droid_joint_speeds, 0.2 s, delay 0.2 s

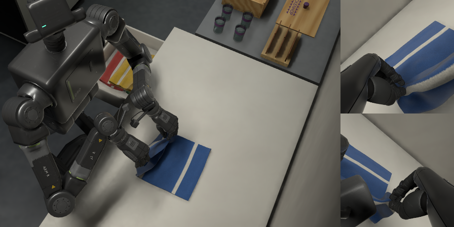R joints 32 26 -63 138 0 -108 65, 339 -70 951, 14 0 -99, 99 1 14, 0, tips 17 37 125, 22 50 125, 7 50 126, -12 47 121, -27 49 109. L joints 12 24 -47 127 -8 -90 52, 364 93 872, 9 0 -100, -100 -2 -9, 0, tips 17 -36 125, 22 -53 126, 2 -49 126, -13 -47 122, -27 -49 109. Torso joints 361. Base. Camera 647 -560 2287, -20 46 -87, 89 46 4

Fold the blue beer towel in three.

[-0.24, 0.21, -0.05, -0.11, -0.08, 0.35, 0.07, 1.00, 0.000, 0.000, 0.000, 0.000, 0.000, 0.000, 0.000, 0.000, 0.000, 0.000, 0.000, 0.000, 0.000, 0.000, 0.000, -0.04, 0.00, -0.01, -0.01, 0.02, -0.01, 0.00, 1.00, 0.000, 0.000, 0.000, 0.000, 0.000, 0.000, 0.000, 0.000, 0.000, 0.000, 0.000, 0.000, 0.000, 0.000, 0.000, 0.000, 0.000, 0.000, 0.00]
